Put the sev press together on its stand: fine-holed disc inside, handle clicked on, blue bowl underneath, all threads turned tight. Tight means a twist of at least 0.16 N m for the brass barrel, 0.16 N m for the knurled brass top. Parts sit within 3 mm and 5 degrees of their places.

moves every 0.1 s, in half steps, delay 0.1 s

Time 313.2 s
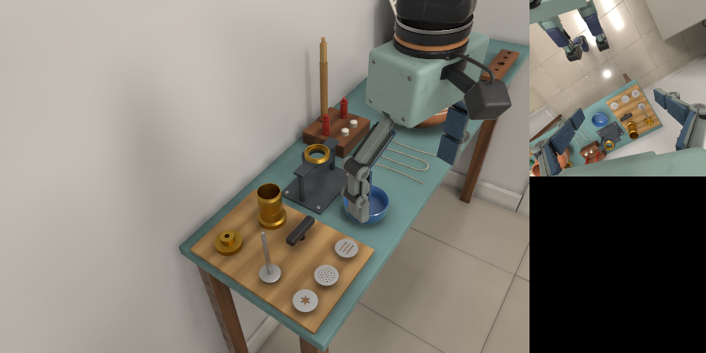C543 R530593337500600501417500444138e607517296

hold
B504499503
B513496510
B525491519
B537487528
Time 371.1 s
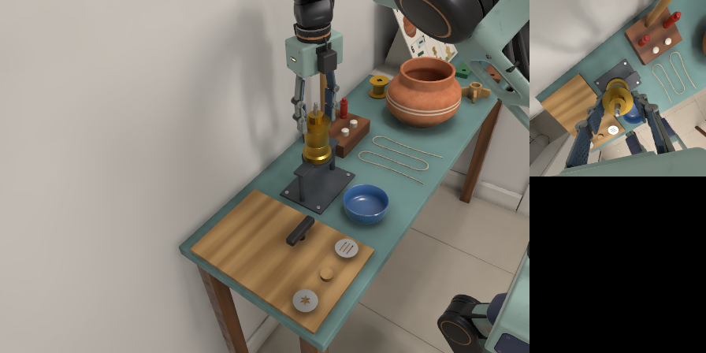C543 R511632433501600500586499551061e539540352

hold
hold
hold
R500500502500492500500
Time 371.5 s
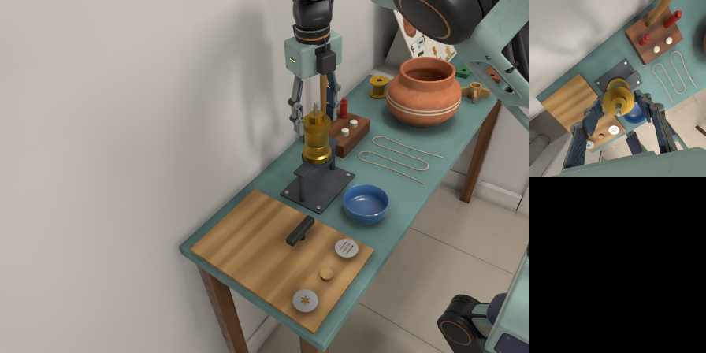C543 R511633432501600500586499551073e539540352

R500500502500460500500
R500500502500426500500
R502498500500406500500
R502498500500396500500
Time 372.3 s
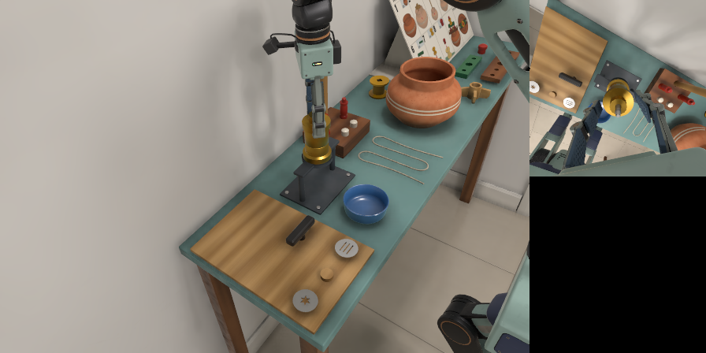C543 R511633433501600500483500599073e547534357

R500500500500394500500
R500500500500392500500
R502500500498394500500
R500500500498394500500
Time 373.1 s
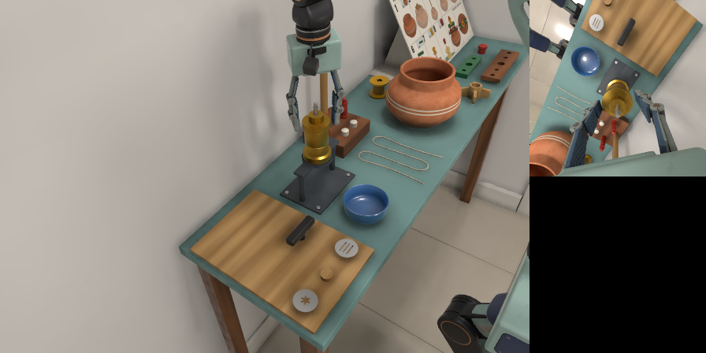C543 R511633433501600501403501478073e557530365

R502500500500392500500
R500500500500394500500
R500500500500392500500
R500500500500394500500
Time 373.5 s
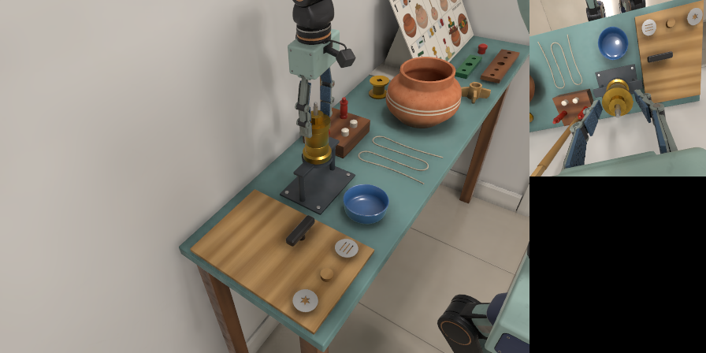C543 R511633433500600501450501413073e560529368

R500500500500394500500
R500500500500392500500
R500500500500390498500
R500500500500394498500
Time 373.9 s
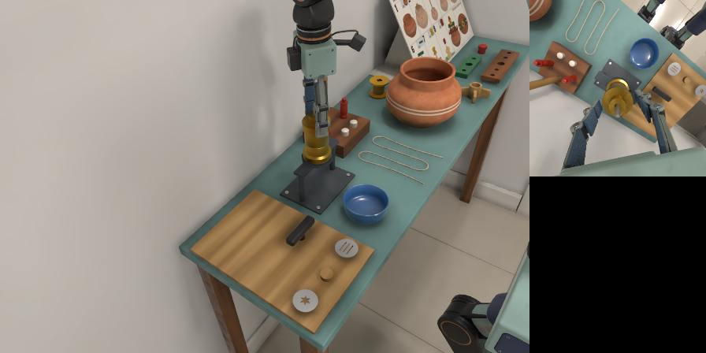C543 R511633433500600501529501404073e564529371

R500500500498394500500
R500500500498392500500
R500500500500392500500
R500500500500394500500
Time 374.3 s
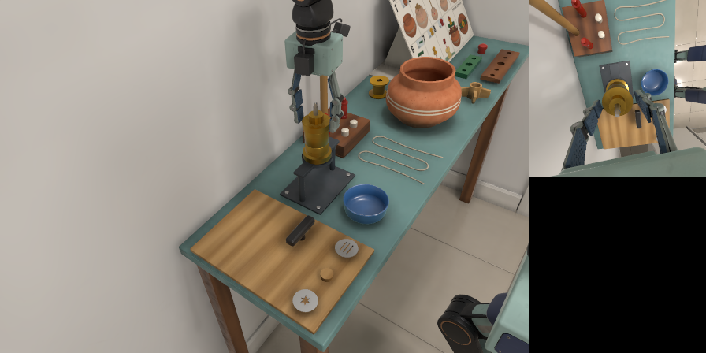C543 R511633433501600500589499455073e567529375

R502500500500390500500
R500500500500392500500e512502510
R500500500500400500500
R500500500498416500477
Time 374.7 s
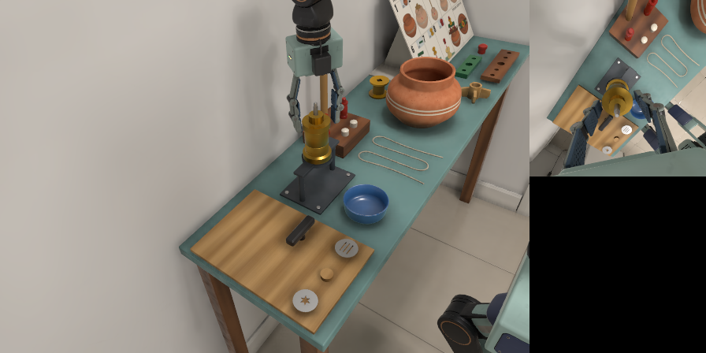C543 R511633433501600501594499534073e571529378

R502500500498448500500
hold
hold
hold
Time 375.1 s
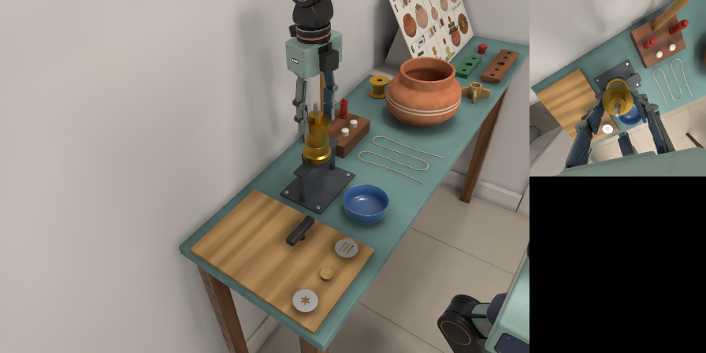C543 R511633433501600500579499562061e572530379

hold
R500500500500506500500
R500500500500538500500
R500500500502574500500
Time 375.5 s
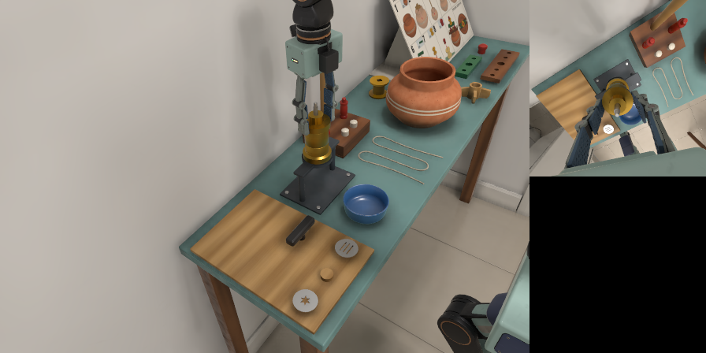C543 R511633433501600500582500557061e572530379

R500500500502594500500
R500500500500606500500
R500500500500608500500
R500500500500608500500
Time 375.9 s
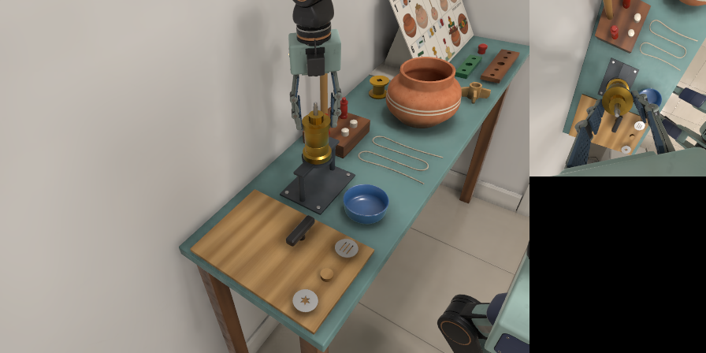C543 R511633432500600500599500487061e570529377

R500500500500606500500
R500500500500608500500
R502500500500608500500
R502500500500608500500
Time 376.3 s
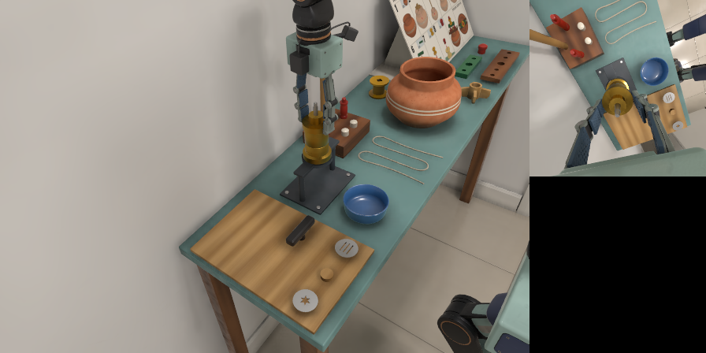C543 R511633433500600500559500419061e567529373

R502500500500608498500e478502479
R502500500500610498500
R502500500500610498500
R502500498500608500500
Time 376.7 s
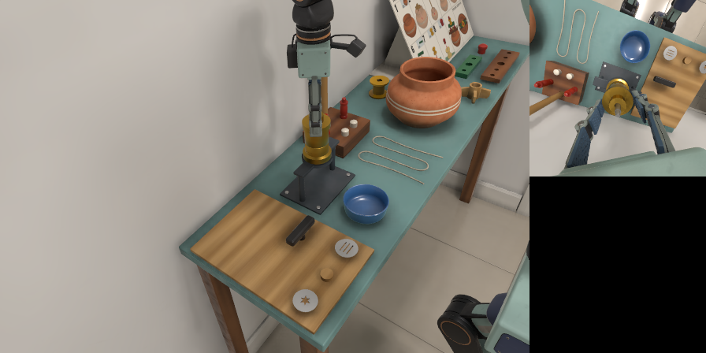C543 R511633433500600500481500402061e563529370

R502500498500606500500
R502500498500608500500
R502500498500610498500
R502500498500610498500
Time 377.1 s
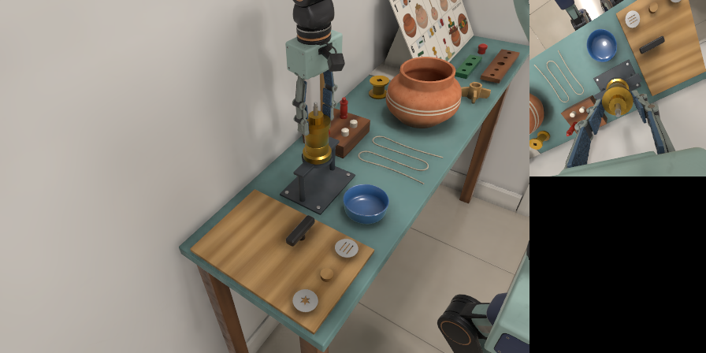C543 R511633433500600501415500447061e559530367

R499500496500606500500
R499500496500608500500
R499500496500608500500
R499500496498606500500
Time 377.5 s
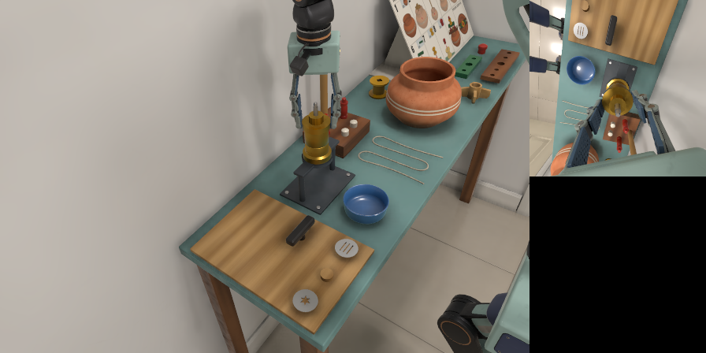C543 R511633433501600501403500525061e555531363

R497500496500606500500e474510480
R497500496500608500500
R497500496500608500500
R497500496500606502500
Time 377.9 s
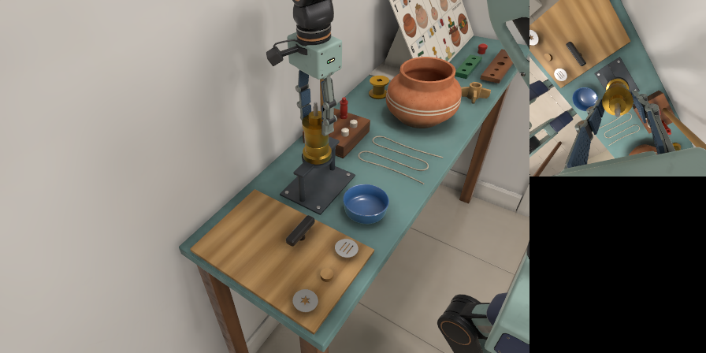C543 R512633433501600500452500588061e550533360

R496500499500606502500
R496498499500606500500
R496498499500606500500e470518479
R496498499500608500500
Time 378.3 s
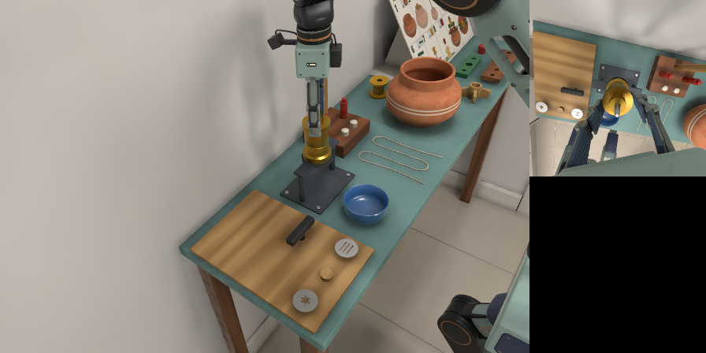C543 R512633433501600500530500595061e545535356

R496498499500602500500
R496498499502586500500
R496498501502552502500
hold
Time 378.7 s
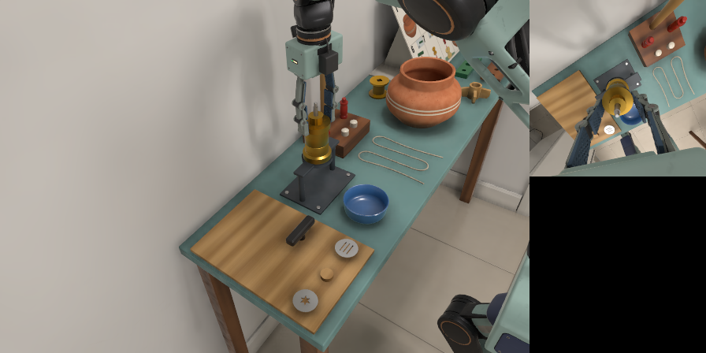C543 R512633433501600500584499554061e540539353

hold
hold
R496498501500498500512
hold
hold
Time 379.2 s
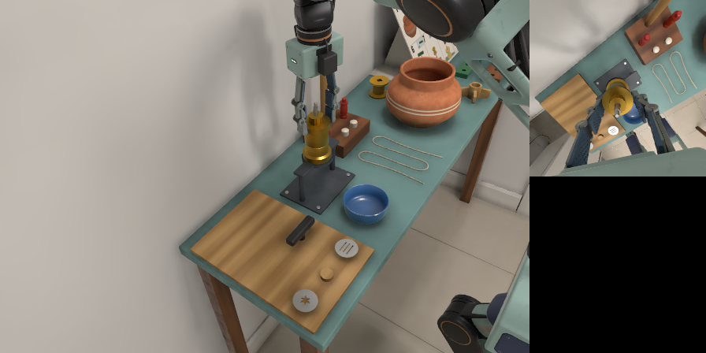C543 R512633433500600500586500551061e539540352

hold
R500502500500480500500
R502500500500444500500
R502500500500414500500
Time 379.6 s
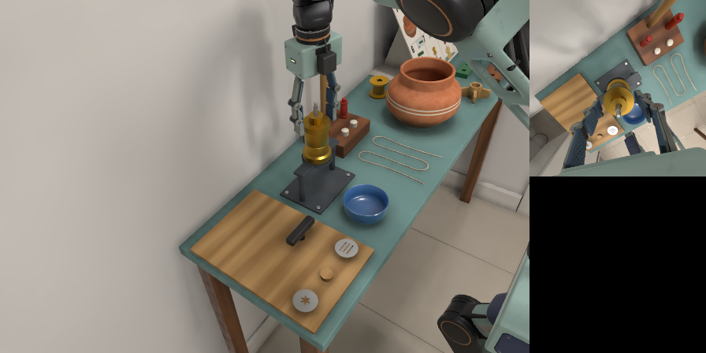C543 R511633433500600500582500557073e539539353

R502500500500398500500
R500500500500392500500
R500500500500392500500
R500500502500394500500
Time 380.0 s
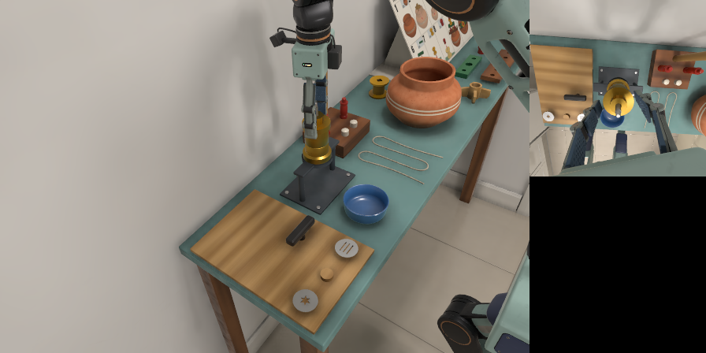C543 R511633432500600500524500597073e545535356

R500500500500392500500
R500500500500392500500
R500498500500394500500
R500500500500392500500
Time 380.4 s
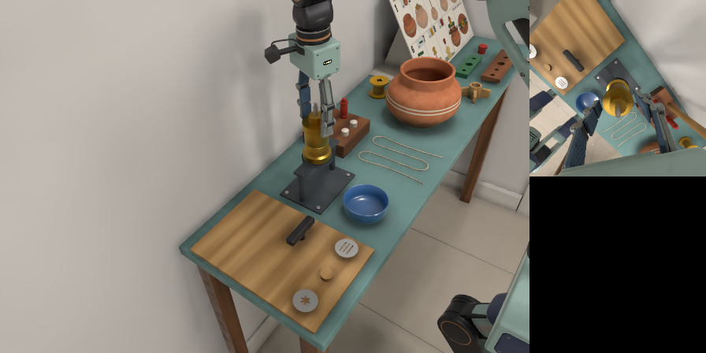C543 R511633433500600500446500584073e551532360

R500500500500394500500e516494511
R502500500500392500500
R500500500500394500500
R500500502500392500500
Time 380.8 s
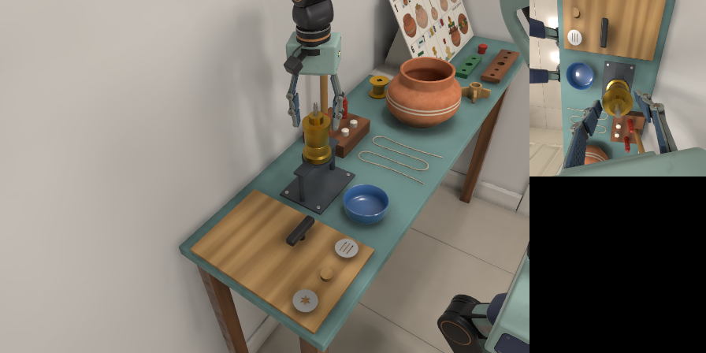C543 R511633432500600501402500518073e555531363

R500500500500392500500
R502500500500394498500
R502500500500392498500
R500500500498392500500
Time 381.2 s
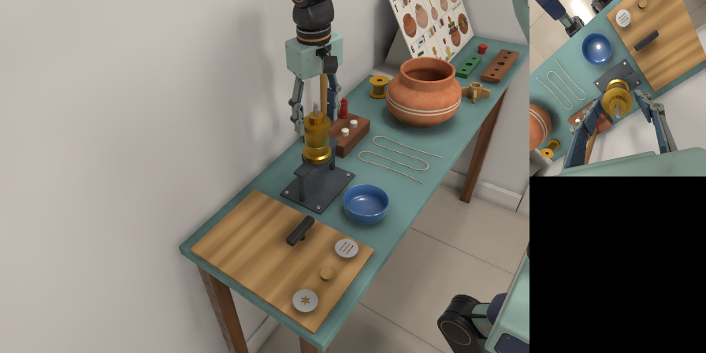C543 R511633432501600501420501440073e559530367

R500500500498394500500
R500500500500394500500
R498500500500392500500
R500500500500390500500
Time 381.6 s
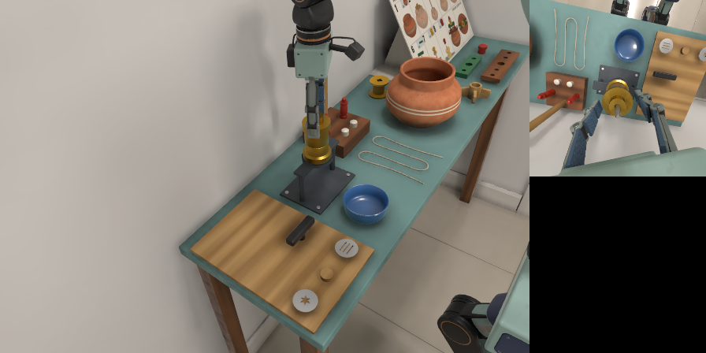C543 R511633433501600500487500401073e563529370

R500500500500394500500
R500500500500392500500
R500500500500390500500
R500500500500394500500e510500510
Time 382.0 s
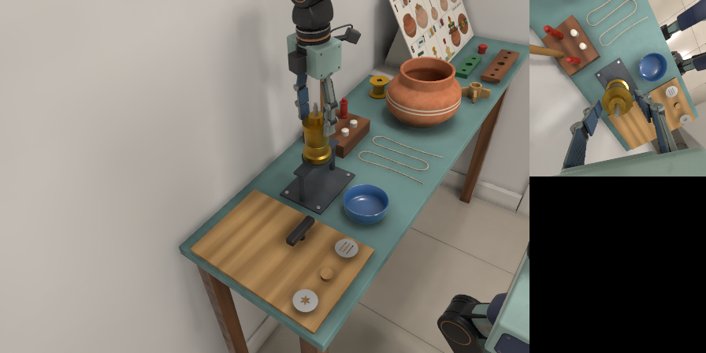C543 R511633433501600501565500424073e566529373

R500500500498392500500
R500500500498390500500
R502500500500392500500
R502500500500398500500
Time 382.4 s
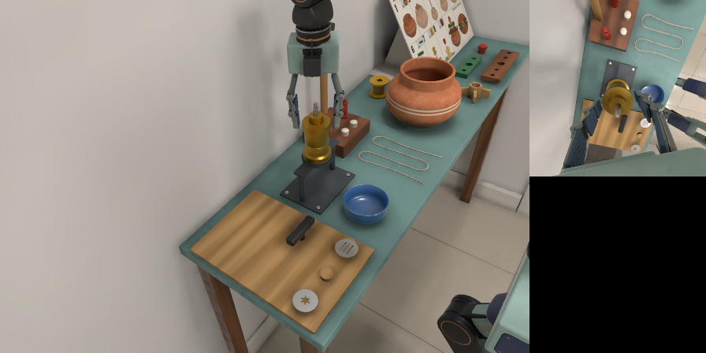C543 R511633433501600500600499495073e569529377

R500500500500404500500
R500500500500432500477
R500500500500468500500
R500500500
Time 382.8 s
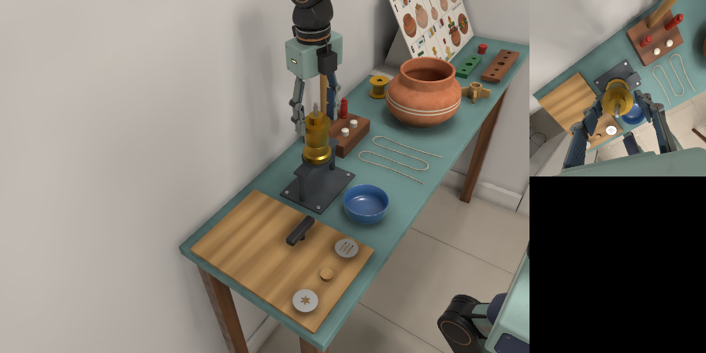C543 R511633433501600501581499558071e572530379

hold
R500500500500500500500
hold
R500500500500522500500
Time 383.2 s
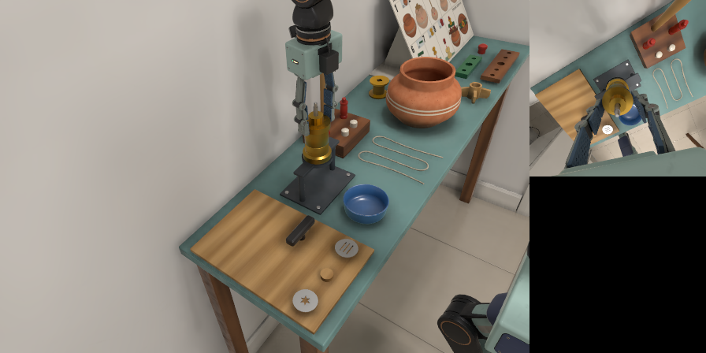C543 R511633433501600501579499561061e572530379

R500500500500558500500
R500500500500588500500
R500500500500604500500
R500500500500606500500
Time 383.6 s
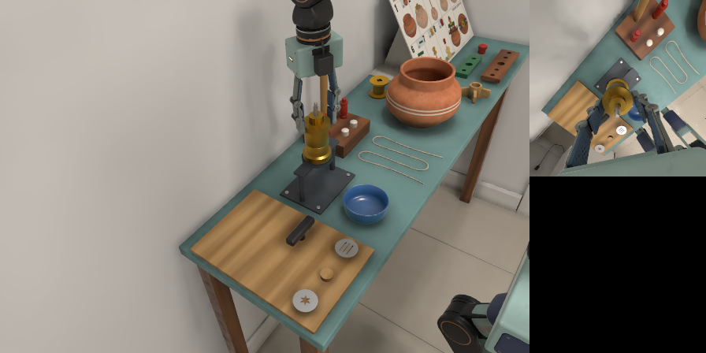C543 R511633432501600500596499527061e571529378

R500500500500610500500
R500500500502610500500
R500500500502612500500
R502500500500610500500e480498479
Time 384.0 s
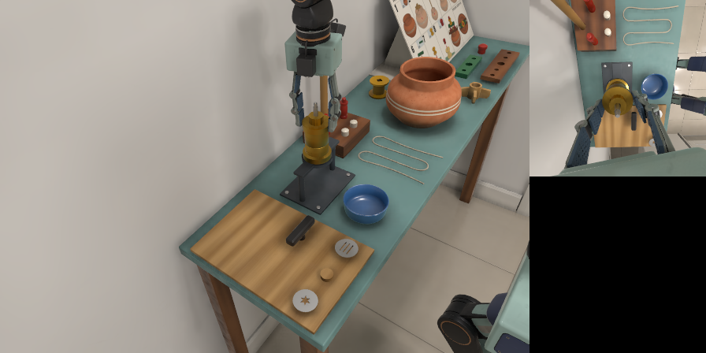C543 R511633433501600500586500448061e568529375

R502500500500608500500
R502500500502606500500
R502500500502608500500
R502500500502612500500
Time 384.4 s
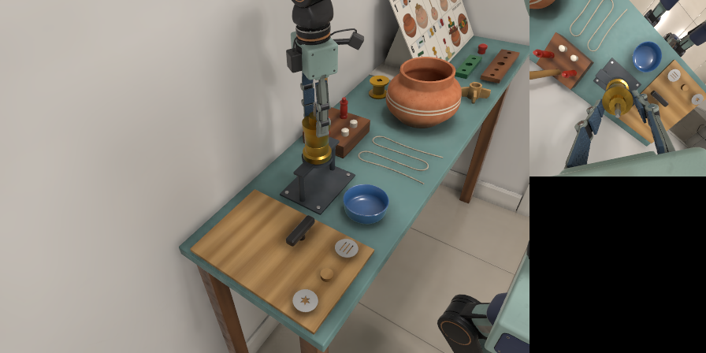C543 R511633433500600500521500402061e564529371

R502500498502608500500
R502500498502610500500
R502500498500608498500
R502500498500610498500
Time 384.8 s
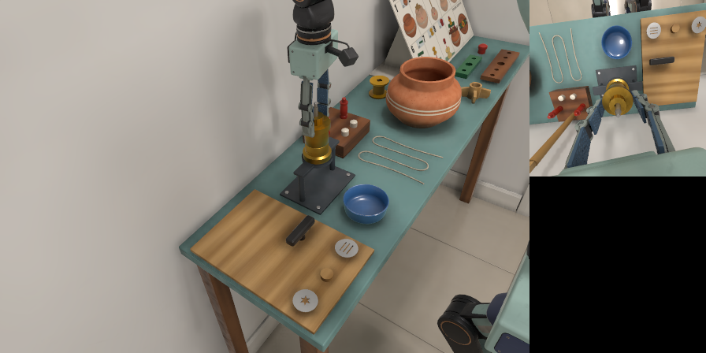C543 R511633433500600500441500419061e560529368

R502500498500608498500
R499500496500606500500
R499500496500608500500
R499500496500610498500
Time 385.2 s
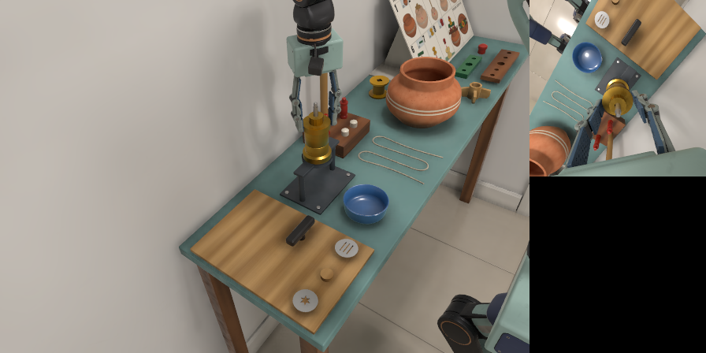C543 R511633433500600500401500488061e557530365

R499500496500610500500e474510478
R497500496500610500500
R497500496500608500500
R497500496500610500500
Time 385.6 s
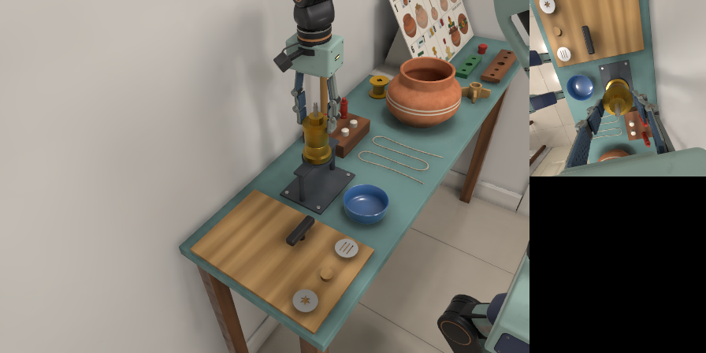C543 R512633433500600501424500565061e552532361

R498500498500608500500
R498500498500608500500
R496500499500610500500
R496500499500608500500
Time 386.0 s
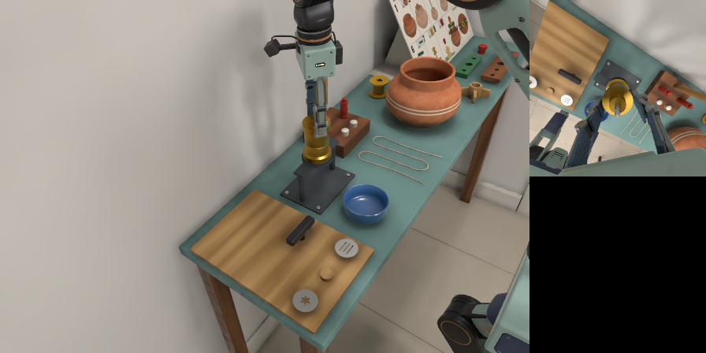C543 R512633433501600501498499600061e547535357

R496500499500608502500
R496500499500594502500
R496500499500570500500
R498500498498548500500e482514491
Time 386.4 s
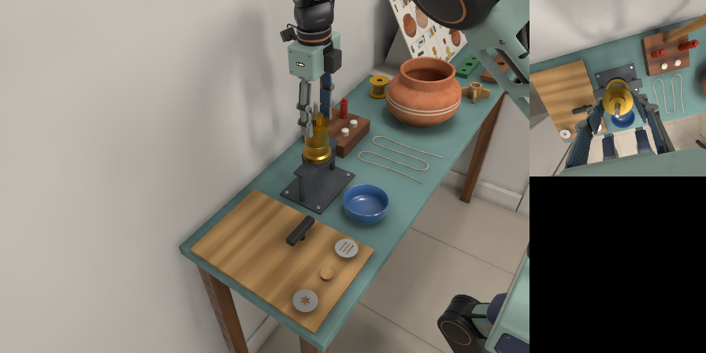C543 R511633433500600501568499574061e542538353

R498500498498534500500
R500500498500526500500
hold
hold
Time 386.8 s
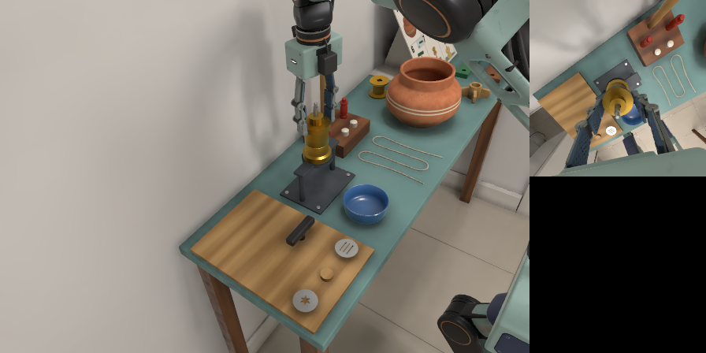C543 R511633433501600500584499554061e539540352

hold
R498500498500504500512
hold
R500500498
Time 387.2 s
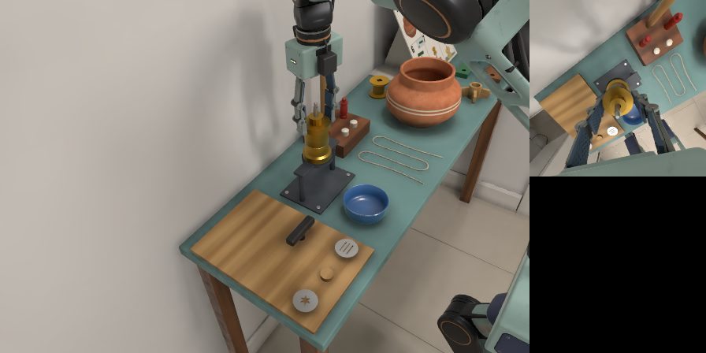C543 R511633433500600501585499553064e539540352

hold
R504492497500498500500
R505476495500494500500
R511466484500482500469
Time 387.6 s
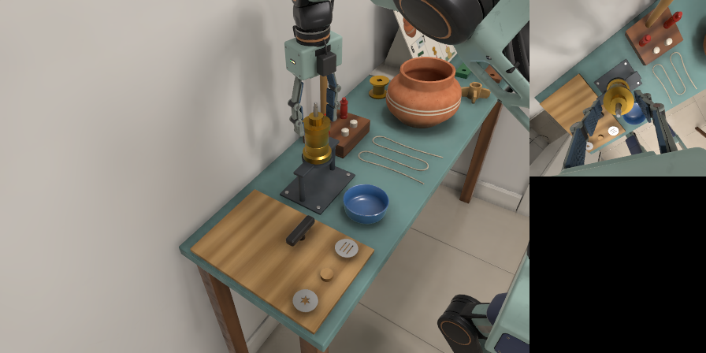C543 R511633432501600501585499552073e539540352

R521470468500466500500
R526478453500450500500
R526486441500434500500
R515498434500424498500
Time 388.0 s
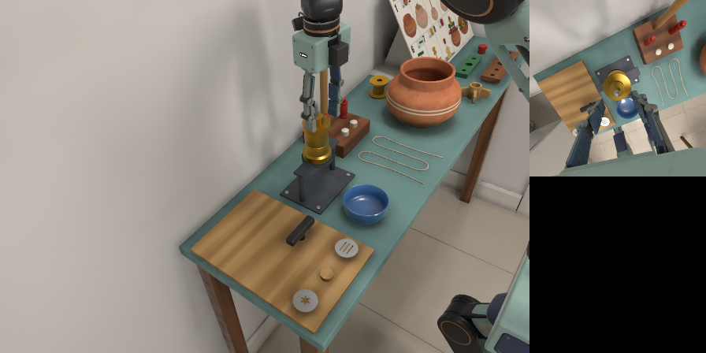C543 R515627426500600501571499571053e547532347

R503512435500424498500
R487528435498422498500
R471544436498418498500
R457558439500416498500
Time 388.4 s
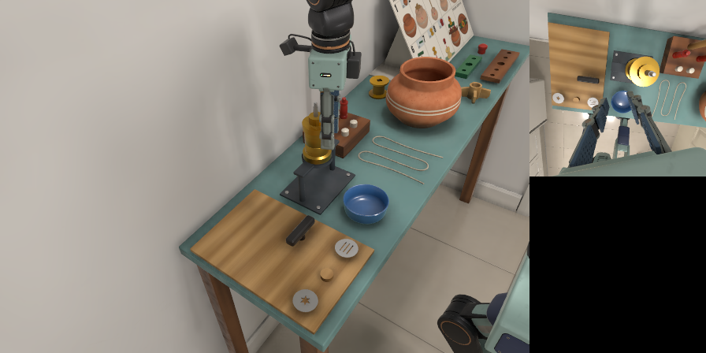C543 R516629412500600501519499598042e558525342

R447570440500414500500
R446578445498416500500
R449584450498420500500
R458582459500432502500
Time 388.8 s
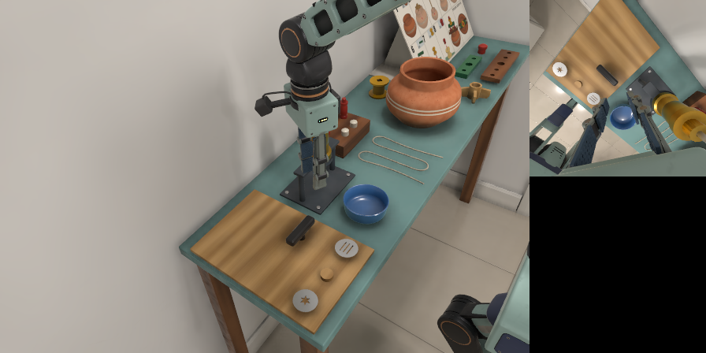C543 R505644399501600501457500590042e553527341

R472574470500450502500
R482564479500468502500
R490550490500484502500
R497530496500494502500
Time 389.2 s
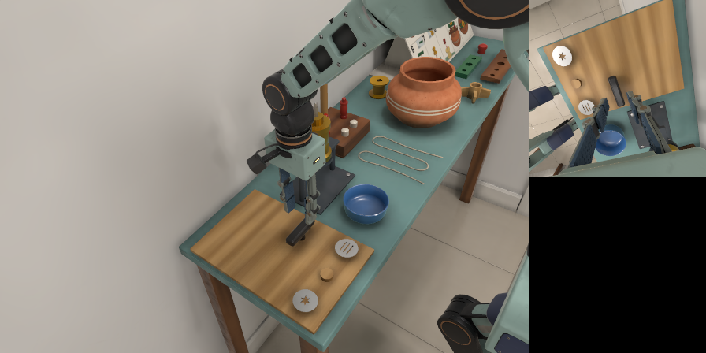C543 R498660391501600501425500566042e545533343

R500512500
R500502500498500500500
R500500500
R500500500500500500500
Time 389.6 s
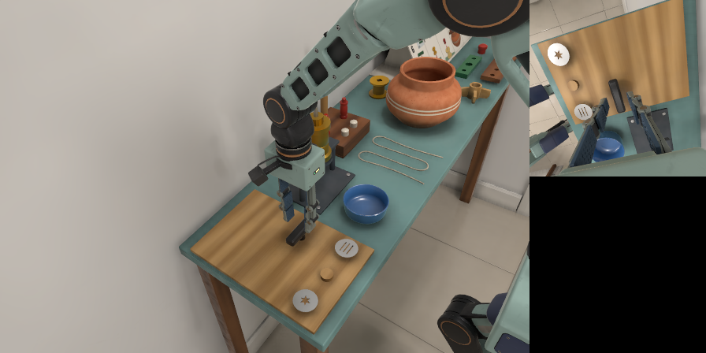C543 R498664391500600500423500563042e543535344

R502510500
R502524502
R502536502500498500500
R502534500
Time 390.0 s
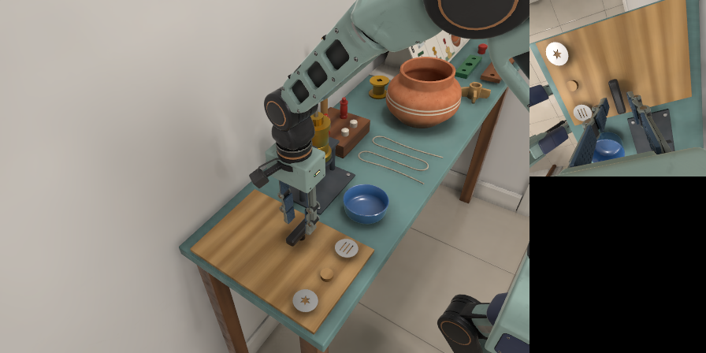C543 R498667391500600500423500563042e542536345

R502524500
R500510500
hold
R500500500500500500467
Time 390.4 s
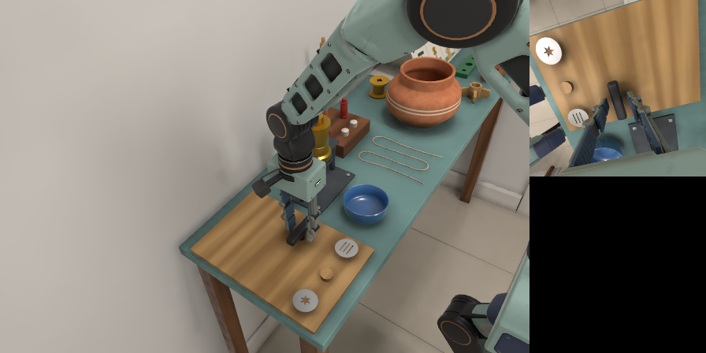C543 R498672391500600500422500563042e539538346

R500500500
hold
hold
hold
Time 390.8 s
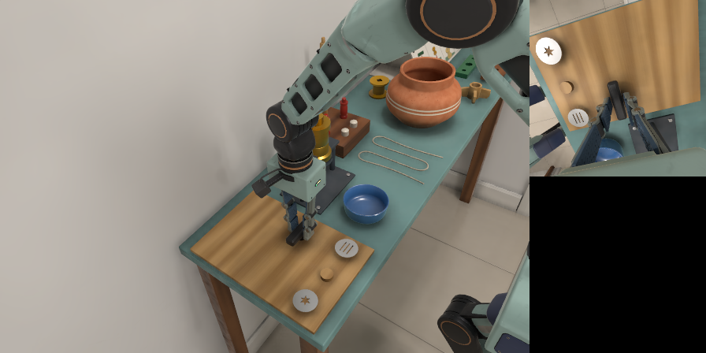C543 R498672391500600500422500563022e539538346

hold
hold
hold
R500478500
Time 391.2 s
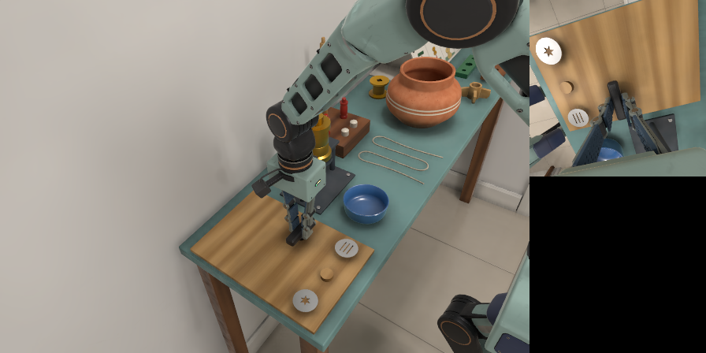C543 R498672391500600500422500563021e539538346

R500452502
R504424510
R508408521
R514398532
